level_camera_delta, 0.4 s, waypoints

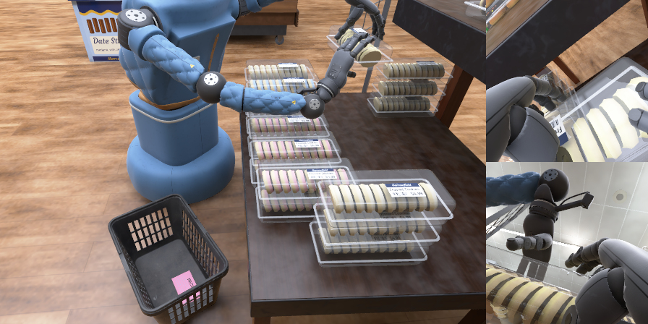R 348 343 946, 80 2 61, 2 -100 0, 96, tips 17 -13 122, 29 106 123, 6 107 124, -18 107 121. L 378 315 1040, 0 100 0, -99 0 -12, 96, tips 17 28 115, 30 -111 120, 6 -111 121, -18 -111 119. Camera 1144, 0 62 78, 100 0 0

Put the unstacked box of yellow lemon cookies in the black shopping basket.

R500500500500500499489t500510501i498485501m500491500r500493499 L500499500500499500500t499481507i500518505m500504500r498507502
